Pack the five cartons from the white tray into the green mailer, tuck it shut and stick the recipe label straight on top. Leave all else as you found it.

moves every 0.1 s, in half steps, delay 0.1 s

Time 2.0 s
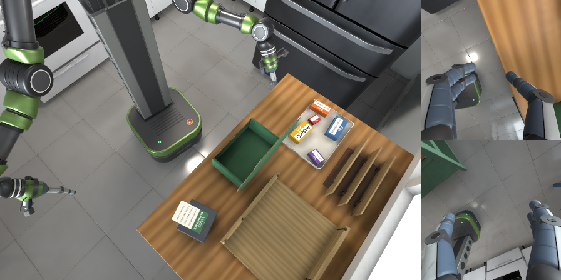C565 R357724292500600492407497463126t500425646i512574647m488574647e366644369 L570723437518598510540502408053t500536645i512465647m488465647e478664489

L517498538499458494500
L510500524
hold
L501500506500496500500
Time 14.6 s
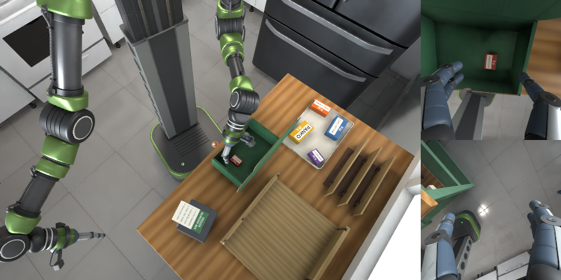C565 R391724256499600492404497471126t500425646i512574647m488574647e407644332 L529717341518597485436500424100t500559646i512442647m488442647e520664448

Lm500499500
hold
L501498503
hold
hold
L501498503
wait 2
L520494521t500508500i500491500m500491500
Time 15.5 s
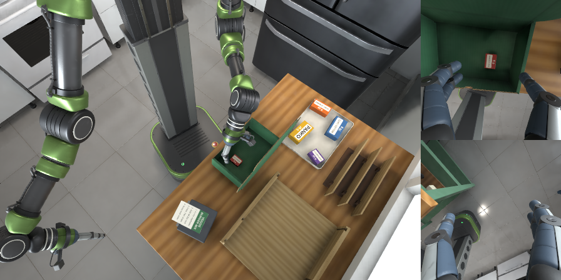C565 R391724256499600492404497471126t500425646i512574647m488574647e407644332 L529716341517597486435500424102t500560646i512441647m488441647e520664448

L542490541
L572486569499500497500t500507500
L593482588
L606480597
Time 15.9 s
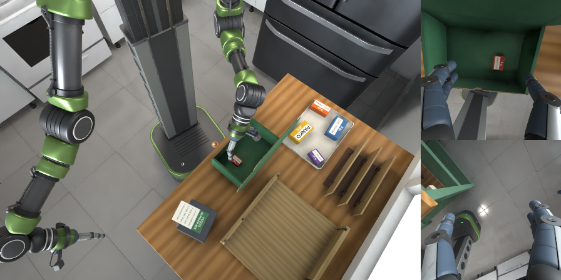C565 R391724256499600492404497471126t500425646i512574647m488574647e407644332 L536715347518597485435500424119t500568646i512433647m488433647e519664452

L612480601498500496500
L614482602498498496500
L616484604499498494500
L618486600499498494500
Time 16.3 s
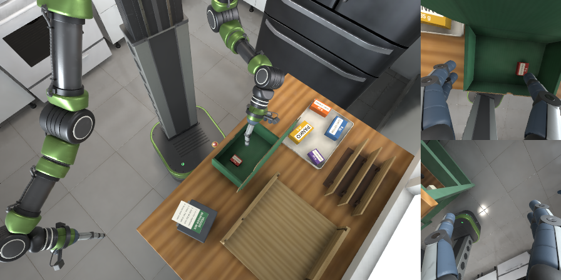C565 R391724256499600492404497471126t500425646i512574647m488574647e407644332 L553712362519597484436500424119t500569646i512432647m488432647e514663460

L621490600497498493500
L623494596495498494500
L625500593493496493500
L629508588491496492500
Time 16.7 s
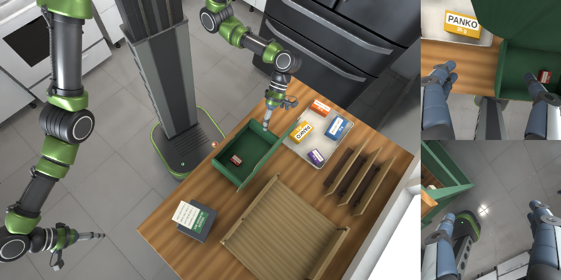C565 R391724256499600492404497471126t500425646i512574647m488574647e407644332 L571711376522596482436500423119t500569646i512432647m488432647e508663459

L632516580490496490500
L637526565488496489500
L643532550486496488500
L647532530487494487500
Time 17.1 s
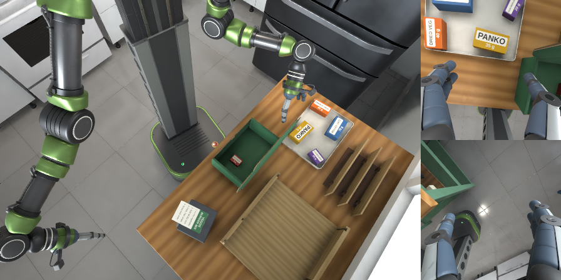C565 R391724256499600492404497471126t500425646i512574647m488574647e407644332 L591713387526594477438498422119t500569646i512432647m488432647e509663453

L650532515487496487500
L650528501490496486500
L650524489491496484500
L648522478493496485500
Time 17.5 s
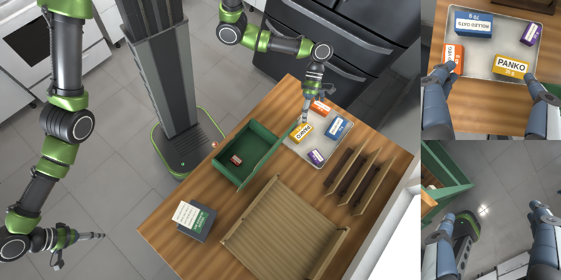C565 R391724256499600492404497471126t500425646i512574647m488574647e407644332 L614718389533590471439497421119t500569646i512432647m488432647e523664446

L643520472494496484500
L624516471495498487500
L599510476496498488500
L563504485
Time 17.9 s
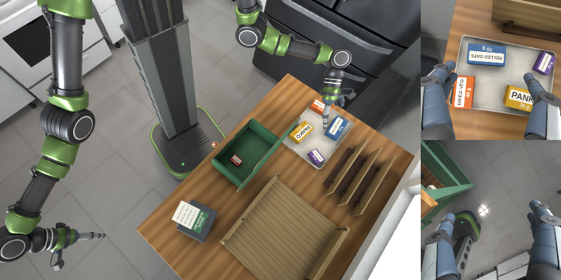C565 R392724256499600492404497471126t500425646i512574647m488574647e407644332 L636721384540586469440499420119t500569646i512432647m488432647e540662441

L533502494
hold
hold
hold
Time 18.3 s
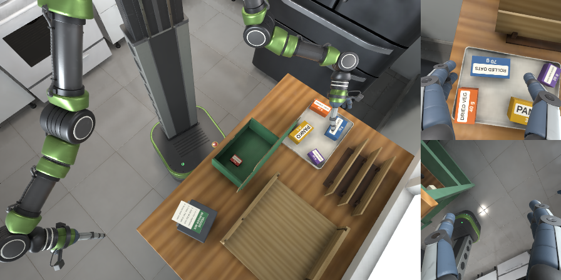C565 R392724256499600492404497471126t500425646i512574647m488574647e406644332 L642722383542585469441500420119t500569646i512432647m488432647e547660439

hold
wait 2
L506518495
L513538487
L518560481
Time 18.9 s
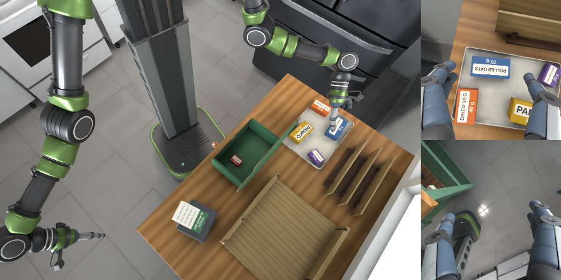C565 R391724256499600492404497471126t500425646i512574647m488574647e406644332 L642723382542585469441500420119t500569646i512432647m488432647e548659439

L521572480
L515572486
L508564491
L504552498
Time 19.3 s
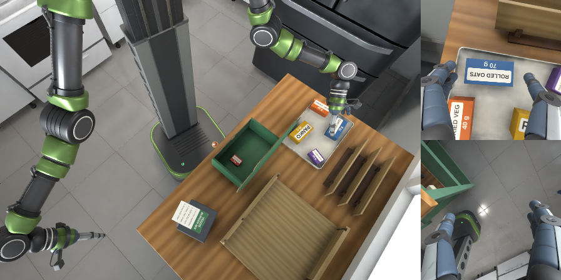C565 R391724256499600492404497471126t500425646i512574647m488574647e406644332 L645732379542585469441500420119t500569646i512432647m488432647e554657436

L500542500
L499528502
hold
hold
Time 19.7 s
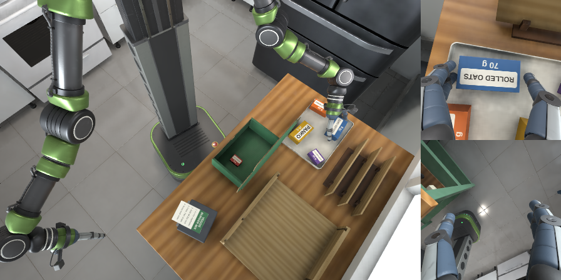C565 R391724256499600492404497471126t500425646i512574647m488574647e406644332 L645740379542585469441500420119t500569646i512432647m488432647e558655435

hold
hold
Lt500496500i500504500m500503500
Li500505500m500504500
Lt500496500i500505500m500504500
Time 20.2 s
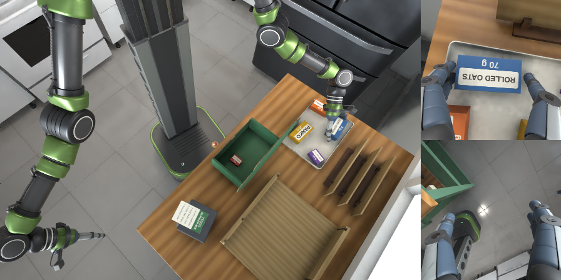C565 R391724256499600492404497471126t500425646i512574647m488574647e406644332 L645740379542585469441500420118t500568646i512433647m488433647e558655435

Lt500496500i500505500m500504500
Lt500496500i500505500m500504500
Lt500496500i500505500m500504500
Lt500496500i500505500m500504500
